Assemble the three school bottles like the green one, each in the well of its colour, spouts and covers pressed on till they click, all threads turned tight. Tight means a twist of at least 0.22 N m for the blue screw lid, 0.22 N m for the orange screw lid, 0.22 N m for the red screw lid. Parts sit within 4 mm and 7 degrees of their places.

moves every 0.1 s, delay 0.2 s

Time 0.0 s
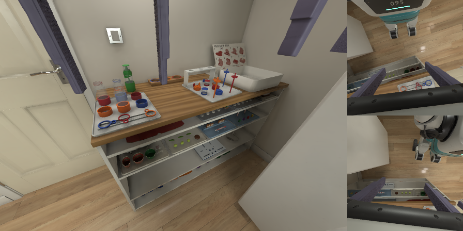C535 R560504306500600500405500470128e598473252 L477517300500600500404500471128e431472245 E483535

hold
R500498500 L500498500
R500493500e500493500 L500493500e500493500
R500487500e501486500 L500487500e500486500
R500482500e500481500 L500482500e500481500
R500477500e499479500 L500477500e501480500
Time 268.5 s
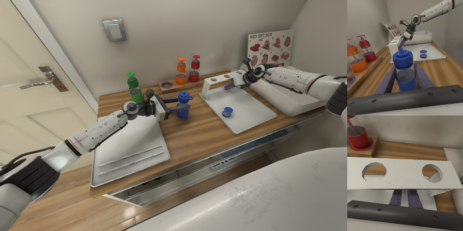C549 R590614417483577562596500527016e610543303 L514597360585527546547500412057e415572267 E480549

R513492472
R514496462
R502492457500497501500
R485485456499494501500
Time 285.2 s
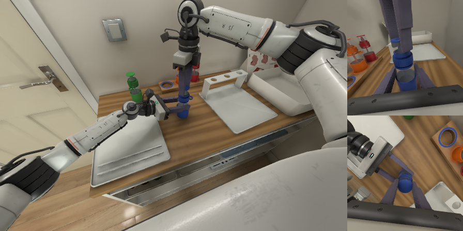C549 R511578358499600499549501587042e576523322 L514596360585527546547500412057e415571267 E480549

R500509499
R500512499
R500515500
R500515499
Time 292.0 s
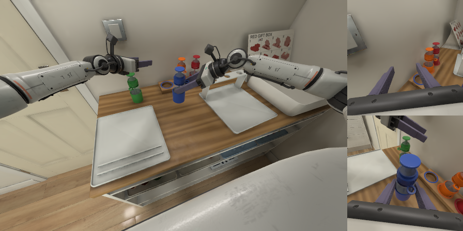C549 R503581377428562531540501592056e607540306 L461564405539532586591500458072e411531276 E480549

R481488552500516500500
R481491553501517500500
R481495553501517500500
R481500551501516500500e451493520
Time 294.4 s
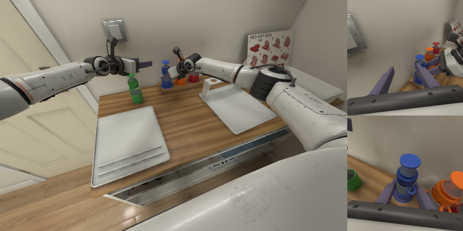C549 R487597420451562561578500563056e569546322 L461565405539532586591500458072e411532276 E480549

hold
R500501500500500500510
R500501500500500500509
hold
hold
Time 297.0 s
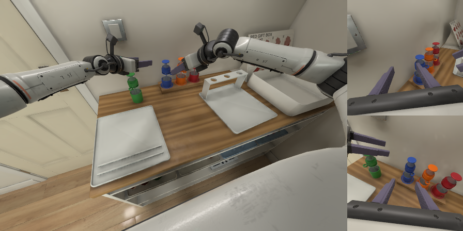C549 R505569390451562561578500563065e602533310 L461564404539532586591500458072e410530276 E480549

L495488465e499447481
L494488462e495456478
L496486459e490463474
L498488465500500500500e488476477
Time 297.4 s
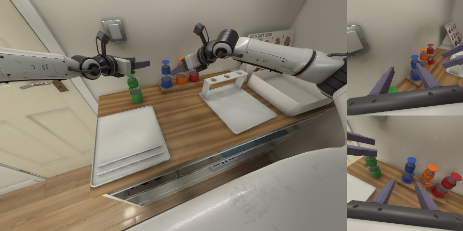C549 R505570390451562561578500563065e602533310 L460558389539531586591500459072e408500267 E480549

L500492475e489487483
L501497488
L501499496
hold
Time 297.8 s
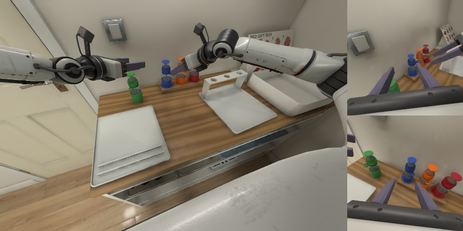C549 R505570390451562561578500563065e602534310 L458553376539531587591500459072e405492260 E480549

L501500500
hold
hold
hold
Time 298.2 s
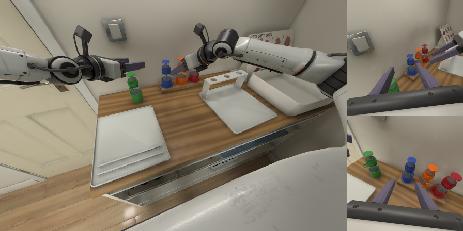C549 R505570390451562561578500563065e602533310 L459553375539531587591500459072e404492259 E480549

hold
hold
hold
hold
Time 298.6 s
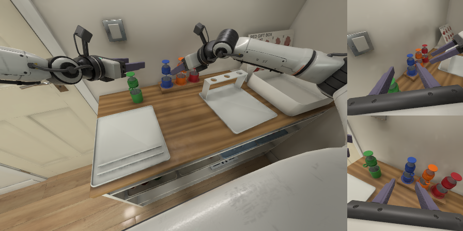C549 R505570390451562561578500563065e602533310 L459553375539531586591500459072e404492259 E480549

hold
hold
hold
hold
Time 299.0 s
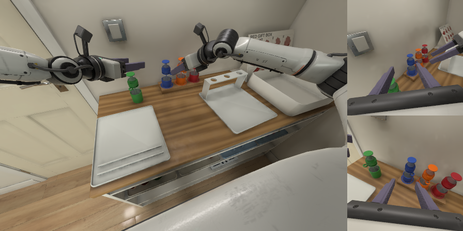C549 R505570390451562561578500563065e602533310 L459553375539531586591500459072e404492259 E480549

done
